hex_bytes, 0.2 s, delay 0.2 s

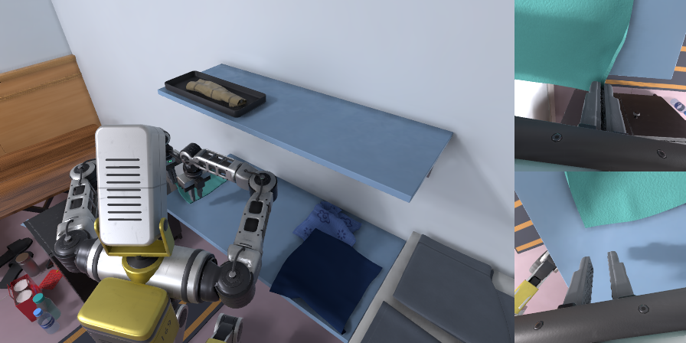R -255 812 866, -8 99 6, 74 2 68, 20. L -374 835 988, 7 100 -7, -74 0 -67, 2. Base. Camera 873, -2 63 78, 100 3 0

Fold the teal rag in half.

89B7DD878818814799D127F48108178278357CEFF6800800800
